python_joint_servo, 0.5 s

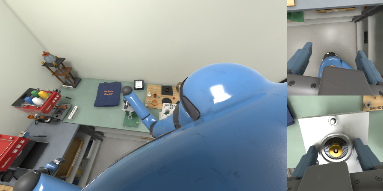R joints -2 8 105 -7 -105 39, 503 -228 1009, 14 -12 -98, -64 -77 0, 81. L joints 30 -11 129 0 -98 0, 376 387 1038, 29 18 -94, 50 -86 -1, 94. Torso joints 832. Base. Head -38 55. Camera 87 -44 1747, 45 -35 -82, -62 -79 0
right.servo_j([-0.036, 0.132, 1.832, -0.127, -1.826, 0.686])
right.gripper.move(0.081)
left.servo_j([0.519, -0.193, 2.247, -0.008, -1.705, 0.003])
left.gripper.move(0.094)
torso.move(0.832)
base.move(0.000, 0.000, 0.000)
head.move(-0.663, 0.960)

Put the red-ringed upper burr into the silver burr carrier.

right.servo_j([0.025, 0.170, 1.881, -0.105, -1.932, 0.589])
left.servo_j([0.518, -0.193, 2.248, -0.009, -1.706, 0.004])
